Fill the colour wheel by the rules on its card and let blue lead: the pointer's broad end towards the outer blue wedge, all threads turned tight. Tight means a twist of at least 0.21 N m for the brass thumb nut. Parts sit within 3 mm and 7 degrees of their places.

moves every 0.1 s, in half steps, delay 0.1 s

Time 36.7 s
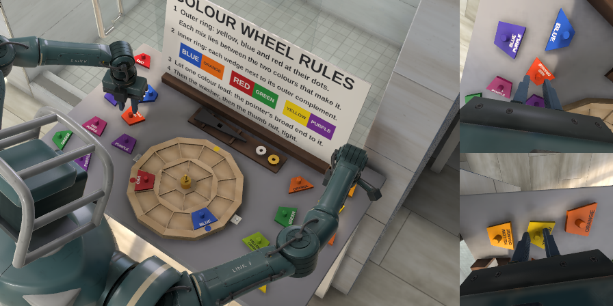C556 R583847446499600500459500409026e547779382 L444838514499600501597501474027e378759489

R500502500499500502481
hold
R500502500500500500500
hold
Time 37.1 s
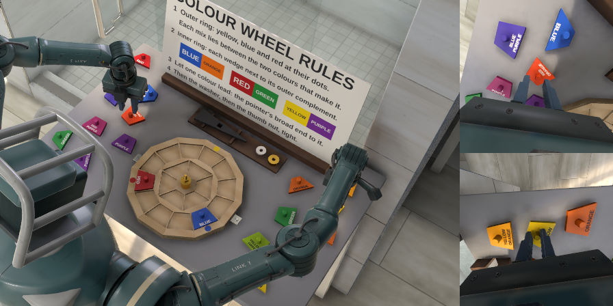C556 R583847446498600500459499409012e546779382 L444838514499600501597501474027e378759489

hold
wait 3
R497482501500502500500
R491462503500508500500
R471458512500528500500
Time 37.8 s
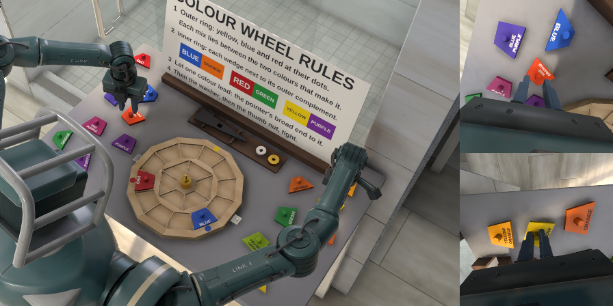C556 R583844446499600500457500410011e547779382 L444838514499600501597501474027e378759489

R451472520499548502500
R437484523499560502500e500478500
R433488525499564502500
R430490526501566503500
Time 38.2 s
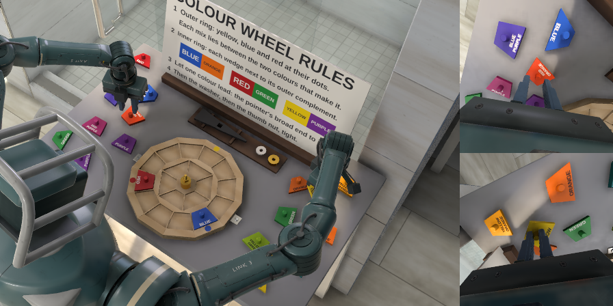C556 R572839450498600500428499430011e547774381 L444838514499600501597501474027e378759489

R431490529501566503500
R431492529501566503500
R429494528501568503500
R432494527501566503500
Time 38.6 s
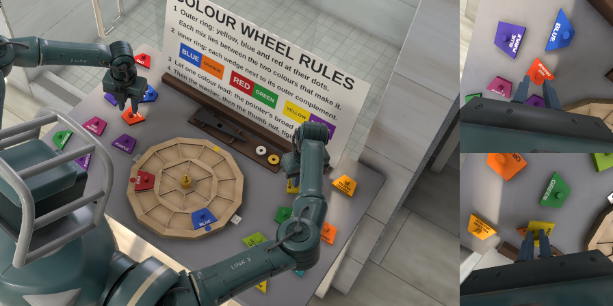C556 R557837456497600501404497472011e546771382 L444838514499600501597501474027e378759489

R432494527501566503500
R431496529501566503500
R429498528501568503500
R432498527502566501500
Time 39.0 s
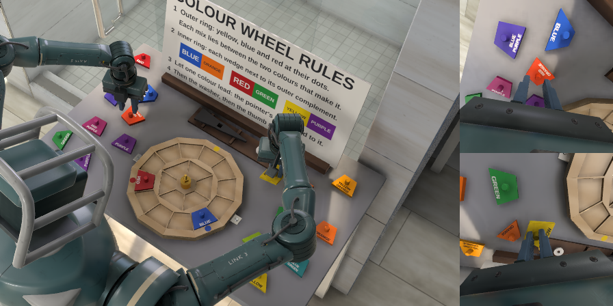C556 R543836462496600503402496520011e544770386 L444838514499600501597501474027e378759489

R432498527502566501500
R432498527502568501500
R434498528503566502500e479482529
R434500528503566502500e476482530
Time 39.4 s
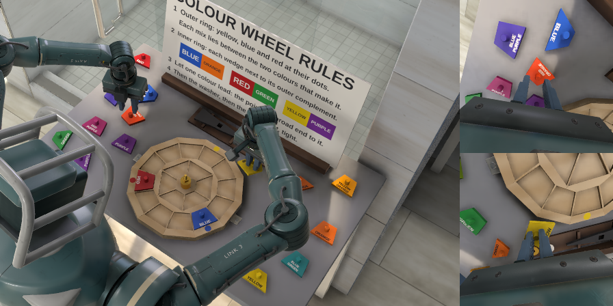C556 R528835468497600505423495564011e541768391 L444838514499600501597501474027e378759489

R432500527502566501500e472490535
R432502527502566501500
R432502527503566502500
R436506525503564502500
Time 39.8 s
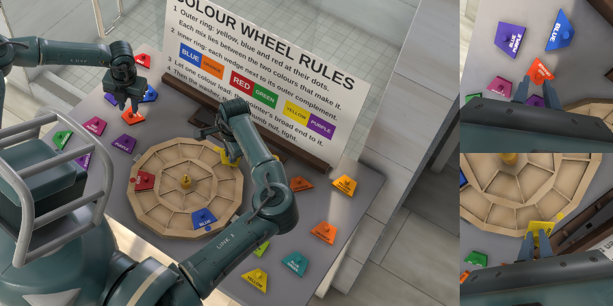C556 R513836474500600507462493592011e535766399 L444838514499600501597501474027e378759489

R442508522503558499500
R455512518501544498500
R470512514502530501500
R484510506502516501500
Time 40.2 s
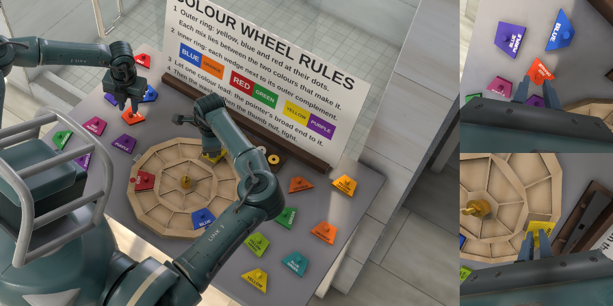C556 R502838478503600508499492600011e528765406 L444838514499600501597501474027e378759489

R494504501500506500500
R500500500
hold
hold
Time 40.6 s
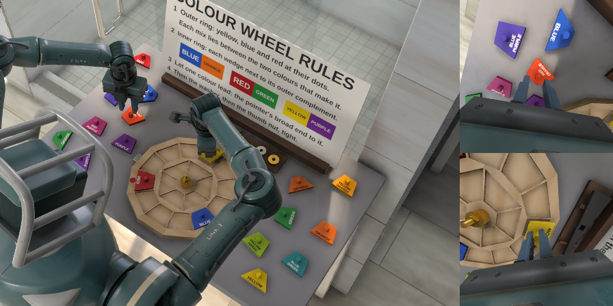C556 R501839479503600508504492600011e527766407 L444838514499600501597501474027e378759489

R503508499
R503516499498500499500
R501516498
R498510499
R496506495
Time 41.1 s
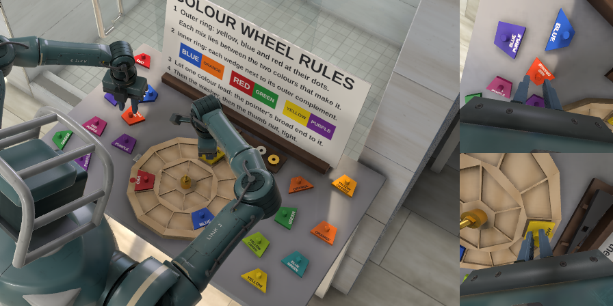C556 R501841479504600507504493600011e526767408 L444838514499600501597501474027e378759489

R494502491
R497502493494502501500
R499504497489500505500
R499506502490500508500
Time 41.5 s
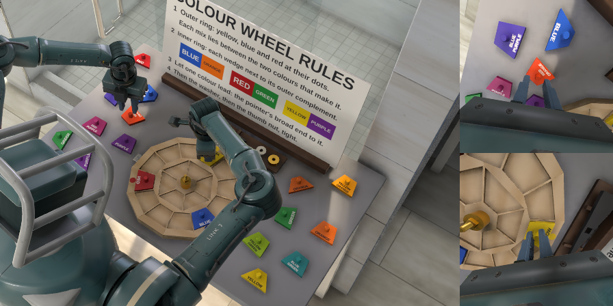C556 R500842477503600506504494600011e527767408 L444838514499600501597501474027e378759489

R499506502493500507500
R499502502495500504500
R502502501
hold
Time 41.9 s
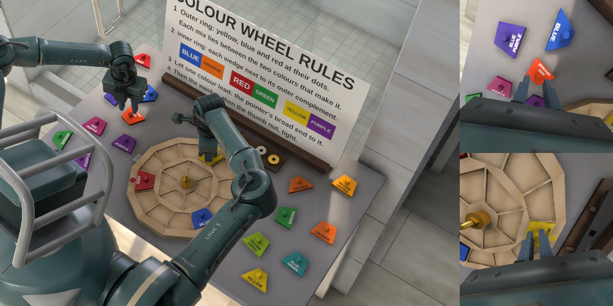C556 R500842478499600500504500600011e525770409 L444838514499600501597501474027e378759489

hold
R500502500500500500515
hold
hold
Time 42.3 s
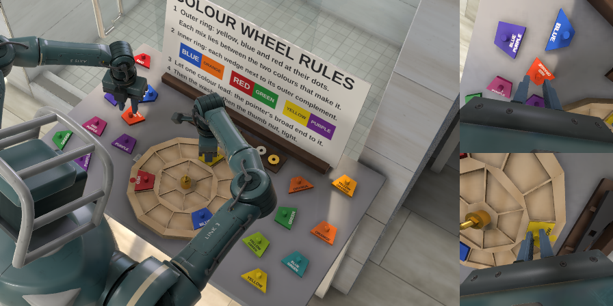C556 R500843478499600499504501600017e525770409 L444838514499600501597501474027e378759489

hold
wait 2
R503490499
R507470500502502501500
R529458493502514504500
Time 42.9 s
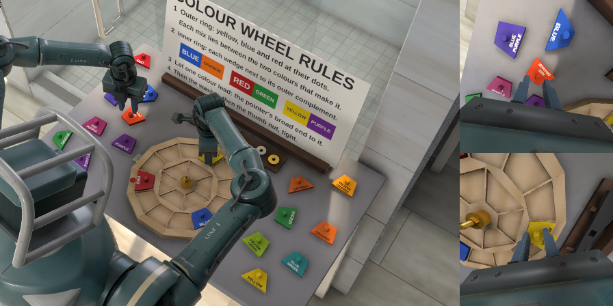C556 R501842477499600499504501600026e525769409 L444838514499600501597501474027e378759489

R564464480501532510500
R595478469503544514500
R611488463503552517500
R616492462506554516500
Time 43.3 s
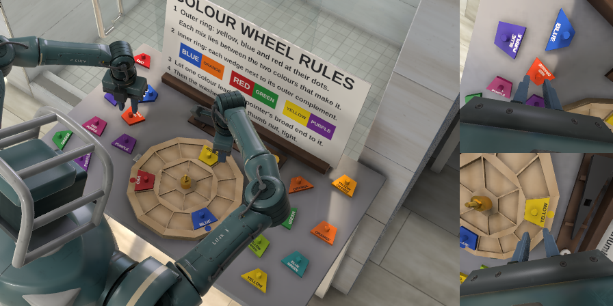C556 R513835474493600502524500597026e533766401 L444838514499600501597501474027e378759489

R615496463507554514500
R616498466508554513500
R616500469510554514500
R620500474513554513500e527506444
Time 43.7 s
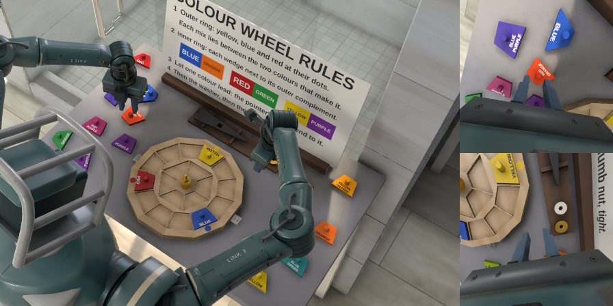C556 R538834466485598512561500579026e545768385 L444838514499600501597501474027e378759489

R622502478512554510500e520508455
R625502484513554509500
R626508490514554507500
R625510496516552505500
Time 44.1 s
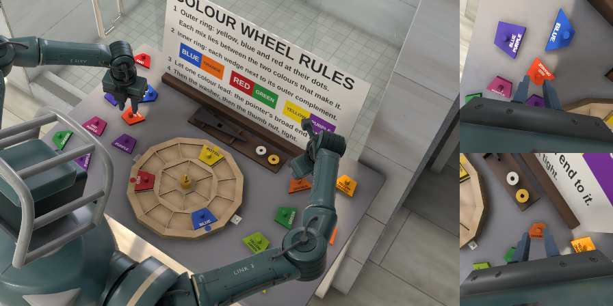C556 R564834461484595527587500549026e549771376 L444838514499600501597501474027e378759489

R615512504514546504500
R593514511511538502500
R569516515509528501500
R542514513506516499500
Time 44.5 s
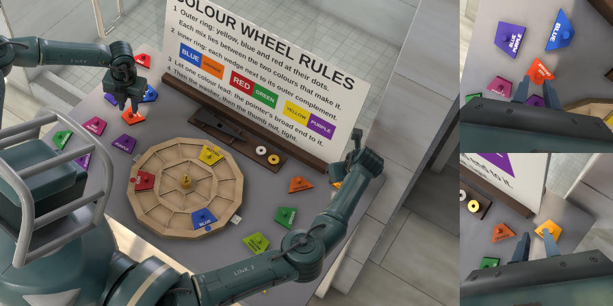C556 R588836461492591540599501517026e548777379 L444838514499600501597501474027e378759489

hold
R502502504
hold
hold
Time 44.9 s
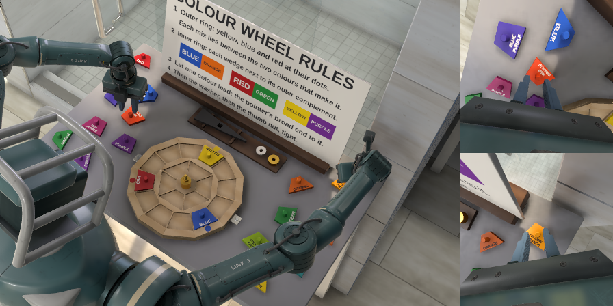C556 R594838462496590543600500510026e546779384 L444838514499600501597501474027e378759489

L503528499
L503552499
L501546498
L500524500
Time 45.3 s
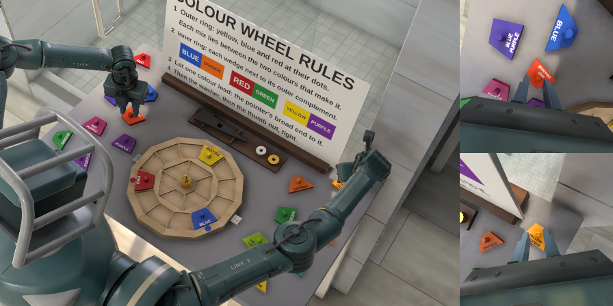C556 R594838462496590543600500510026e545779384 L444843514499600501597501474027e379762489

L500512500
hold
L498512499500500500481
hold
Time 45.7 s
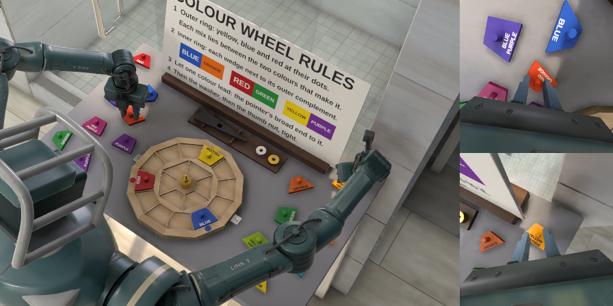C556 R593838462496590543600500510026e545779384 L444845514500600501597501474027e379763489

hold
hold
L497512501
hold
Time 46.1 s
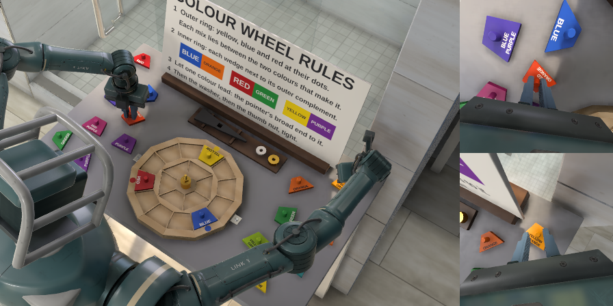C556 R594838462496590543600500510026e546779384 L445845514500600501597500474012e379763489

L497512501499498502496
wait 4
L499496494500492500500
L504482486500482500500
L513472473500466500500
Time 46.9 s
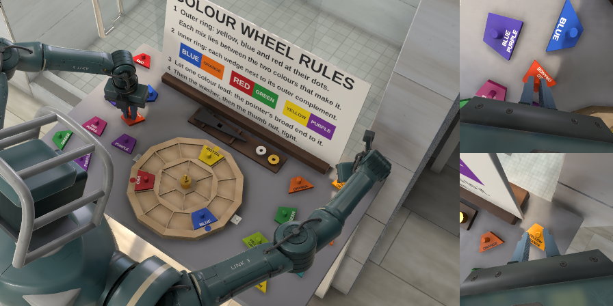C556 R594838463496590543600500510026e545779384 L445844513500600501598500478012e379763489

L520472458501450498500
L525476452504440498500e512468493
L524480449504436498500e517466492
L525482447501432498500e515482495
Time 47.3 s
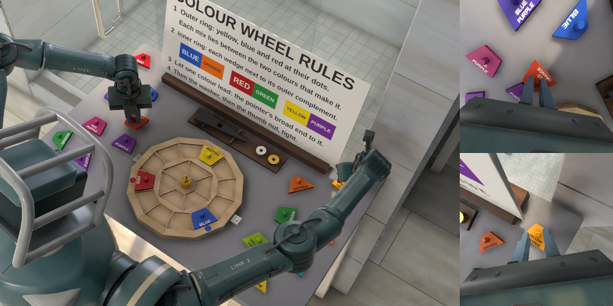C556 R594838463496590543600500510026e546779384 L449839505501600503599499515012e380758488

L522486448501432498500e513496499
L524488449503434499500
L524488449503434499500
L525488447503432499500
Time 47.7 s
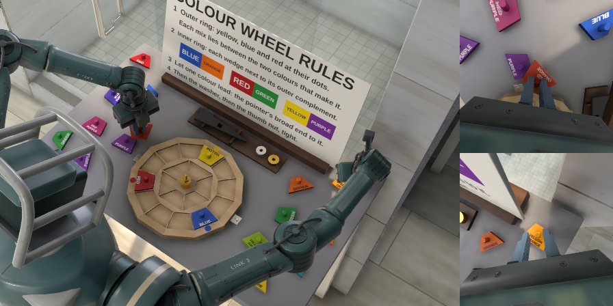C556 R594838463496590543600500510026e546779384 L454836493500600505580497560012e383754487

L524490446504432501500
L522494448503434502500
L522496448502434501500e545478486
L521500449502436501500
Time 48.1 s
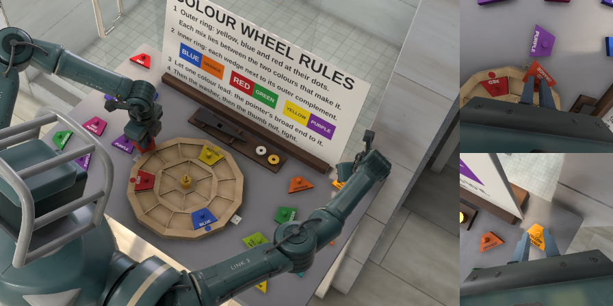C556 R594838463496590543600500510026e546779384 L459834482496600507542496591012e391750485

L520506455503442502500
L515514467503456502500
L511520476502468501500
L504514486
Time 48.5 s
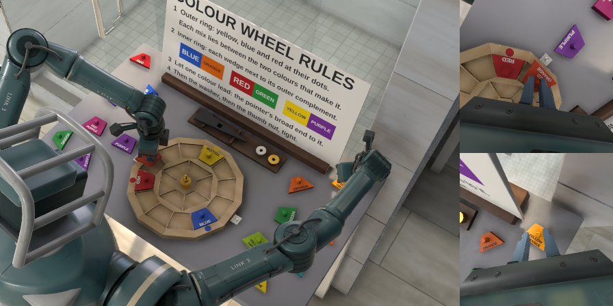C556 R594838463496590543600500510026e545779384 L462836473492599507506493600012e400747483

L501506496500494500500
hold
hold
L504510501498500499500
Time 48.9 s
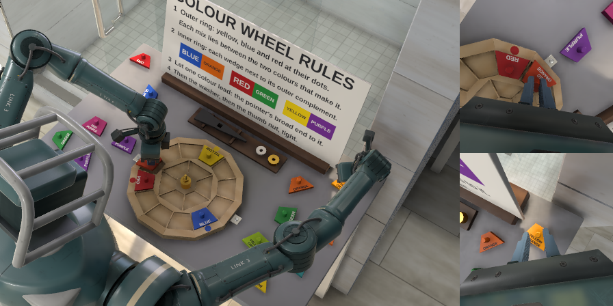C556 R594838463496590543600500510026e545779384 L463837472492599507500493600012e402748482

L506518499
L504518498
L503510499501500498500
L507504497
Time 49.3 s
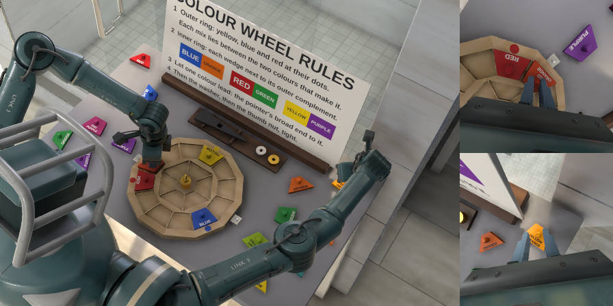C556 R594838463496590543600500510026e545779384 L464840472493600506500494600012e403749483

L509502494
L508504496496500495500
L503506499494500491500
L499506502493500488500
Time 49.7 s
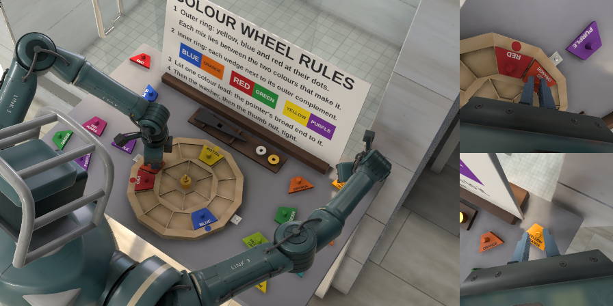C556 R594838463496590543600500510026e545779384 L465841471495600505500495600012e404750483

L498508503494500491500
hold
hold
hold
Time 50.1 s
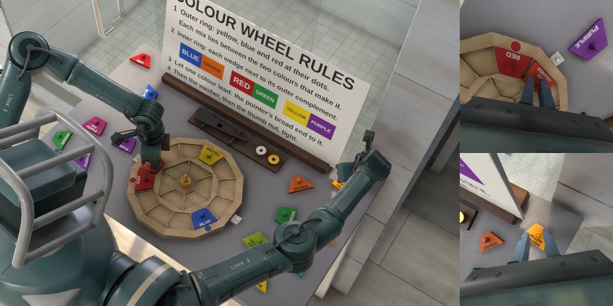C556 R594838462496590543600500510026e545779384 L465841471500600501500499600012e399752485

L500500500500500500500
hold
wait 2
L500500500500500500515
hold
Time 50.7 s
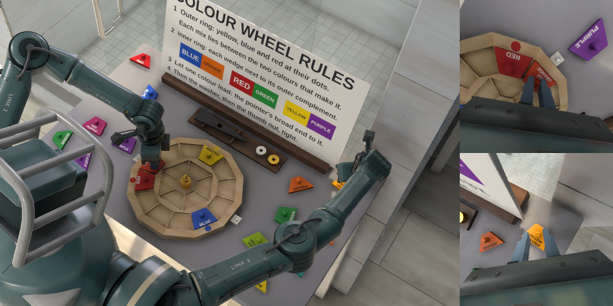C556 R594838463496590543600500510026e545779384 L465841471500600501500499600012e399752484

hold
hold
L499494502
L496474507
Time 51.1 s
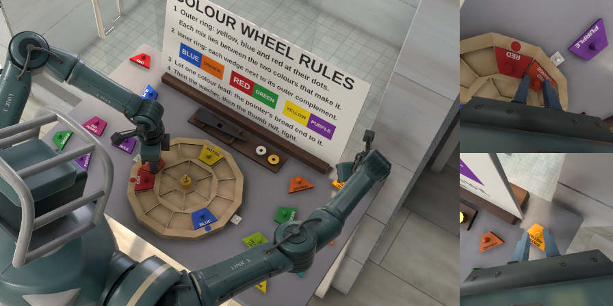C556 R594838463496590543600500510026e545779384 L465841471500600501500499600027e399752484

L487462523
L469466558500502500500
L452478591500504500500
L441488607500504500500
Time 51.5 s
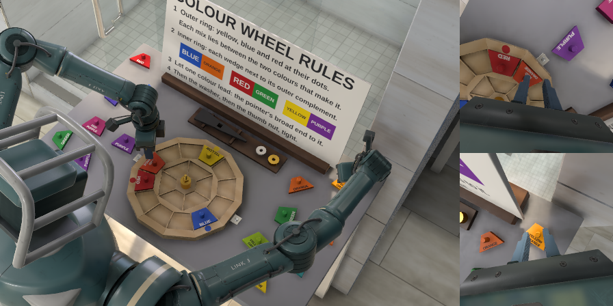C556 R594838462496590543600500510026e545779384 L460834480500600501501499600027e393750485

L437496614500504500500e435514508
L437500614500506500500e446516505
L440504614e452530507
L437508614502504501500e458542509
